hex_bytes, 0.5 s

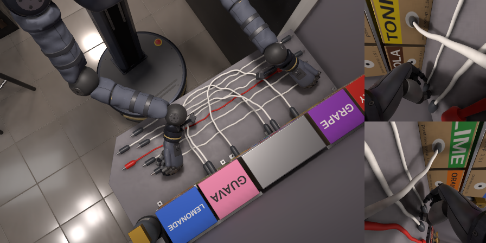R -68 1105 52, -58 71 -40, 52 -6 -85, 14, tips 12 27 124, 15 67 125, 6 44 74, -10 40 66, -21 39 60. L 482 1105 394, 62 71 34, -53 6 85, 14, tips 12 -27 124, 15 -68 126, 7 -43 74, -10 -41 66, -22 -39 59. Camera 1117, 0 98 20, 100 0 0

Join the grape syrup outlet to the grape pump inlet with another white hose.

800800800800800800FFF7F18788018017A17F9800800800800800800800800800800800800800800800FFF7F87957F981187A7FF800800800800800800800800800
